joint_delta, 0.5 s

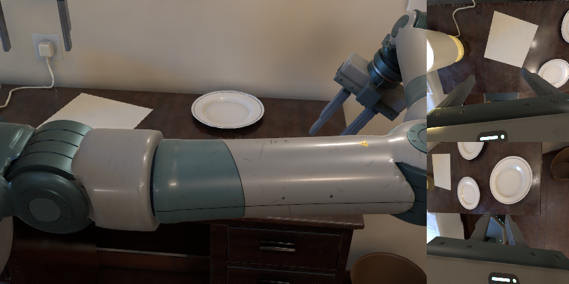R joints 3 92 2 86 120 -88 12, 472 -604 193, 13 46 -88, -23 -85 -48, 41. L joints 100 15 -83 77 -83 101 -111, 670 41 265, 0 0 -100, 12 -99 0, 128. Torso joints 642. Camera -410 -477 778, 82 9 -57, 11 -99 0

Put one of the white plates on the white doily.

R462328624335503465445500 L499500500501499499501500 T502
